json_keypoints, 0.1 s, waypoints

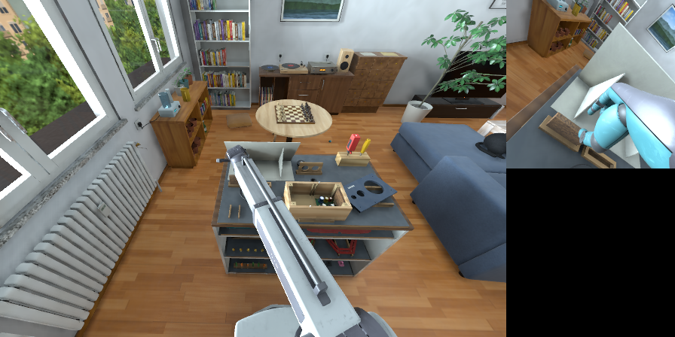R 797 278 149, 0 -1 -100, 100 0 0, 14, tips 15 25 122, 15 71 123, 6 36 87, -9 31 78, -18 32 70. Base. Camera 37 174 879, 73 2 -69, 2 -100 0
{"arm": {"points": [797.7, 279.9, 269.3, 780.2, 278.4, 149.4, 814.0, 278.5, 149.3], "thumb": [14.8, 24.7, 121.9], "index": [15.2, 70.7, 123.1], "middle": [6.2, 36.2, 87.0], "ring": [-8.6, 31.0, 78.2], "little": [-18.0, 31.9, 70.0]}, "base": [0.0, 0.0, 0.000]}

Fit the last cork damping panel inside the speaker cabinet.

{"arm": {"points": [794.9, 280.5, 259.1, 778.0, 279.2, 139.3, 809.3, 279.4, 139.0], "thumb": [14.8, 26.7, 121.9], "index": [15.2, 66.7, 123.1], "middle": [6.0, 35.9, 86.8], "ring": [-8.7, 31.2, 78.6], "little": [-17.4, 32.1, 70.4]}, "base": [0.1, 0.3, 0.000]}
